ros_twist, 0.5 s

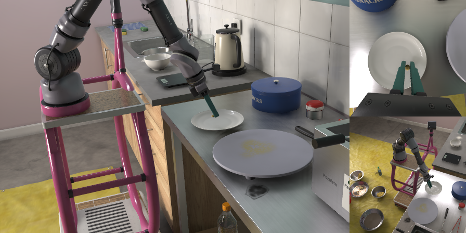R 446 428 62, 7 39 -92, 98 -18 0, 12. Camera 1769 -88 652, -89 24 -39, 30 95 -8

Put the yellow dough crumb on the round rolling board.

twist: {linear: {x: 0.151, y: 0.018, z: 0.067}, angular: {x: 0.01, y: -0.01, z: -0.19}}
gripper: {position: 0.011}
